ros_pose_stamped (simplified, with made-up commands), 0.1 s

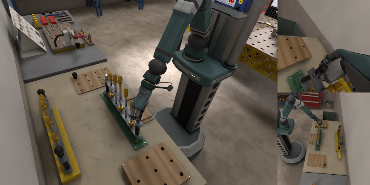R 571 174 202, 7 0 -100, 94 33 7, 16, tips 15 31 124, 24 63 125, 6 62 125. Base. Camera 881 586 837, -43 -59 -69, -83 55 5
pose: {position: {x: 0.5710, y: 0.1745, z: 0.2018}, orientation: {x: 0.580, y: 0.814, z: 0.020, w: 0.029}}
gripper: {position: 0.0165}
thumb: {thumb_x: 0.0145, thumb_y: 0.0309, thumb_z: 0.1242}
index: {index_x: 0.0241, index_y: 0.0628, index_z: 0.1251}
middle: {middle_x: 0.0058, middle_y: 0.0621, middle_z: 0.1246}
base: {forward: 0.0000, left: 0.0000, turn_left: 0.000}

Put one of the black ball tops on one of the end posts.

pose: {position: {x: 0.5710, y: 0.1746, z: 0.1976}, orientation: {x: 0.581, y: 0.813, z: 0.019, w: 0.030}}
gripper: {position: 0.0019}
thumb: {thumb_x: 0.0145, thumb_y: 0.0369, thumb_z: 0.1220}
index: {index_x: 0.0229, index_y: 0.0591, index_z: 0.1243}
middle: {middle_x: 0.0066, middle_y: 0.0584, middle_z: 0.1231}
